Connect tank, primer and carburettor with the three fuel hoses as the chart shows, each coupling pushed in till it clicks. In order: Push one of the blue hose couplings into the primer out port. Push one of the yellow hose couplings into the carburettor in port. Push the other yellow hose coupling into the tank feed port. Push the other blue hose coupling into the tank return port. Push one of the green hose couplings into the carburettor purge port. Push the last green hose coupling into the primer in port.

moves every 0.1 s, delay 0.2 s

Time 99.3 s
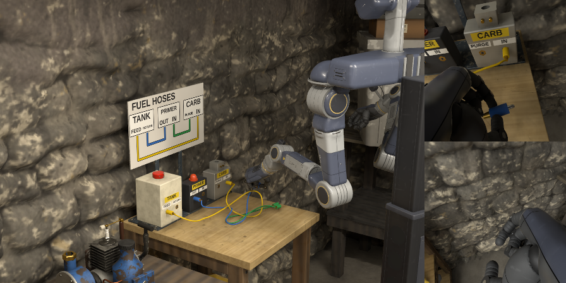C517 R645664849441579483473500596013t518527606i518567608m506544574r490540566l479539559e663673778 L545708802514591540595500467002t518466606i518443607m507456563r490458556l478458551e599677704

L465489463507479499500
L464495463507477499500
L463498463506477500500
L462502464504477500500
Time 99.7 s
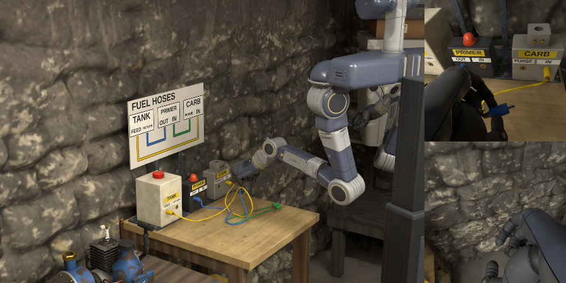C517 R645664849441579483473500596013t518527606i518567608m506544574r490540566l479539559e663673777 L531699788506587549599500488002t518466606i518443607m507456563r490458556l478458551e611675708

L462505466502478500500
L462508468501478500500e477507493
L461511469500477499500e462510479
L461513471498477498500e442508466
